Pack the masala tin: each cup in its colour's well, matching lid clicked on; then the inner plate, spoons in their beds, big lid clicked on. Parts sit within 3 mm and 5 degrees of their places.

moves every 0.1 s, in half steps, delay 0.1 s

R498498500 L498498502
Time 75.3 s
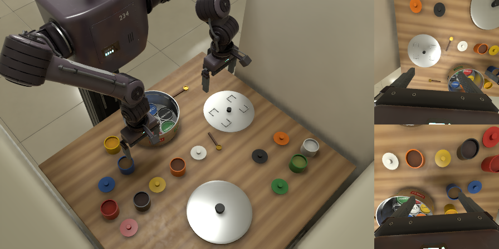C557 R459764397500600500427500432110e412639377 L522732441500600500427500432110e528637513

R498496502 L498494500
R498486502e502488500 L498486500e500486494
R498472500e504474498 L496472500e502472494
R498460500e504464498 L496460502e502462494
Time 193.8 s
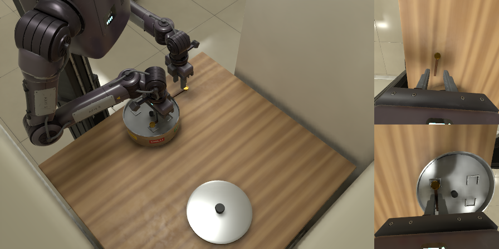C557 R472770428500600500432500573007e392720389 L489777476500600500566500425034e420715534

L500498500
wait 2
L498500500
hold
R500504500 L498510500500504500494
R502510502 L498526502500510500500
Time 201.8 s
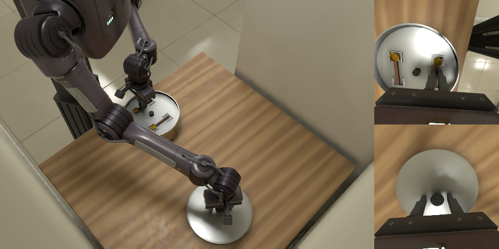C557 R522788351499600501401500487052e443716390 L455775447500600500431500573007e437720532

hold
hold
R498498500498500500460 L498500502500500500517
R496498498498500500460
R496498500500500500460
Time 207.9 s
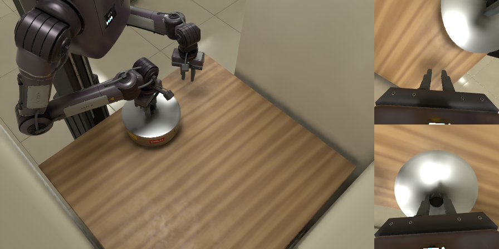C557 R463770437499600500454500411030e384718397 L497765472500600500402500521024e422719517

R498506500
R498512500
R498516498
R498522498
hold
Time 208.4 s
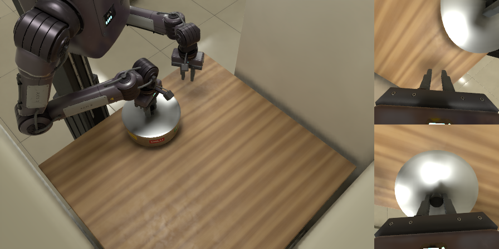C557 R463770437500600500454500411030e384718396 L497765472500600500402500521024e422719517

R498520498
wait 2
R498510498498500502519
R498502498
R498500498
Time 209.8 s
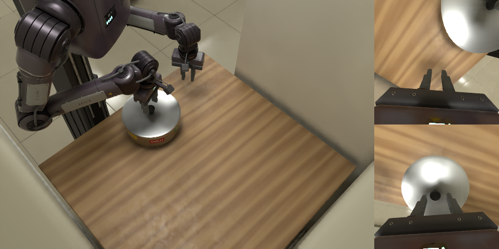C557 R465760433499600500454500411049e382718403 L497765472500600500402500521024e422719517

R527496414e497498548
R527502410
R525504416
R520504435
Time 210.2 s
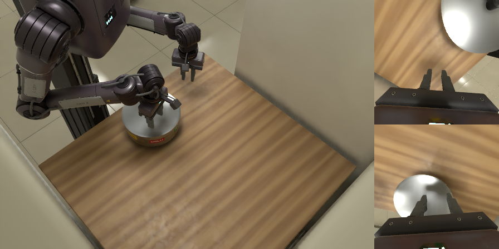C557 R470759415499600500454500411049e383718413 L497765472500600500402500521024e422719517

R513502455
R507500478
hold
hold
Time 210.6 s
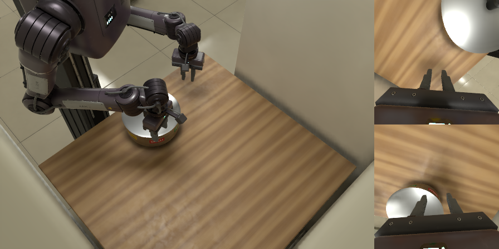C557 R473759407499600500454500411049e386719415 L497765472500600500402500521024e422719517

hold
hold
hold
hold
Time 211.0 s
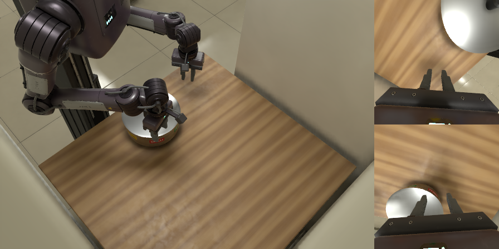C557 R473759407499600500454499411049e386719415 L497765472500600500402500521024e422719517

hold
hold
hold
hold
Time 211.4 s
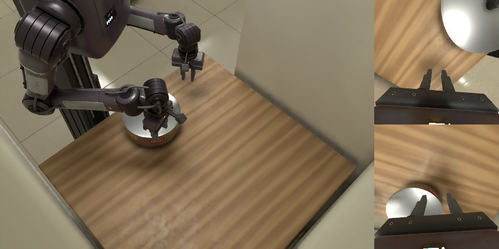C557 R473759407499600500454499411049e386719415 L497765472500600500402500521024e422719517

hold
hold
hold
hold
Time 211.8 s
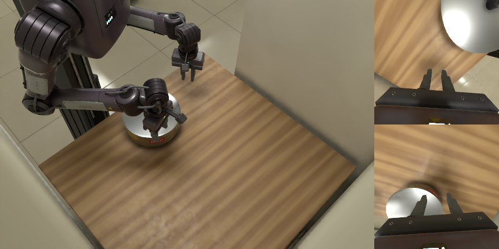C557 R473759407499600500454499411049e386719415 L497765472500600500402500521024e422719517

done
